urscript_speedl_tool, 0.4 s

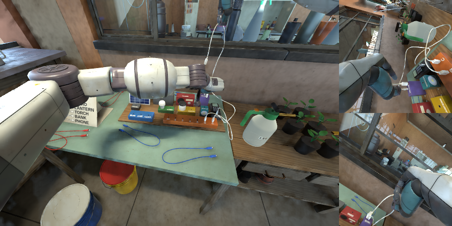R 216 58 639, 5 95 30, 13 -30 94, 0, tips 24 46 133, 29 63 135, 9 56 79. L 218 364 605, 1 69 73, -99 12 -10, 11, tips 22 -36 153, 24 -81 155, 9 -54 92. Base. Camera 577, 0 66 75, 100 0 0

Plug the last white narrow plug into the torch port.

speedl(in_tool([0.000, 0.000, 0.000, 0.00, 0.00, 0.00]), a=5) # right
rq_move(255) # right
set_thumb([0.000, 0.000, 0.000]) # right
set_index([0.000, 0.000, 0.000]) # right
set_middle([0.000, 0.000, 0.000]) # right
speedl(in_tool([-0.008, 0.001, 0.083, -0.03, -0.04, 0.04]), a=5) # left
rq_move(230) # left
set_thumb([0.000, 0.000, 0.000]) # left
set_index([0.000, 0.000, 0.000]) # left
set_middle([0.000, 0.000, 0.000]) # left
set_base([0.000, 0.000, 0.000])
